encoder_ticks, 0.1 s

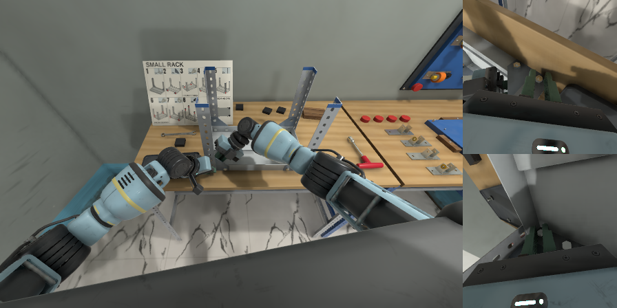R joints 75 9 -61 42 99 -71 -161, 578 -14 24, -12 71 -69, -12 -70 -70, 12. L joints 61 19 -60 87 46 -60 50, 545 1 22, 36 -47 -81, 15 88 -44, 18. Torso joints 478. Base. Head -10 49. Camera 140 -13 576, 65 -11 -75, -17 -99 0
2899,2152,1356,2523,3176,1245,221,12,2743,2260,1360,3034,2567,1362,2621,18,478,0,0,2048,1936,2602

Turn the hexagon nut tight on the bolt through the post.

2899,2151,1356,2523,3176,1246,221,0,2732,2271,1370,3033,2596,1400,2605,0,478,0,0,2048,1934,2602
